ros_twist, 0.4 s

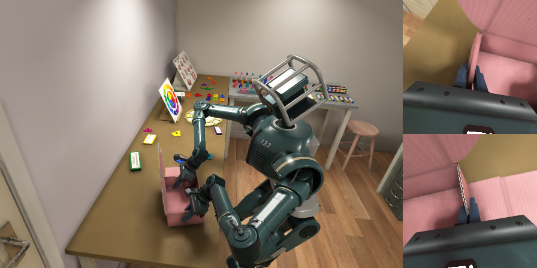R 467 -96 22, 55 3 -83, 4 -100 -1, 2. L 439 134 49, 58 5 -81, 6 -100 -2, 16. Base. Camera 494 874 916, -12 -84 -52, -99 11 5

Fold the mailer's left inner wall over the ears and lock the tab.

right_twist: {linear: {x: 0.000, y: 0.000, z: 0.000}, angular: {x: 0.00, y: 0.00, z: 0.00}}
right_gripper: {position: 0.000}
left_twist: {linear: {x: -0.003, y: 0.001, z: 0.040}, angular: {x: 0.06, y: 0.01, z: 0.00}}
left_gripper: {position: 0.016}
cmd_vel: {linear: {x: 0.000, y: 0.000}, angular: {z: 0.000}}
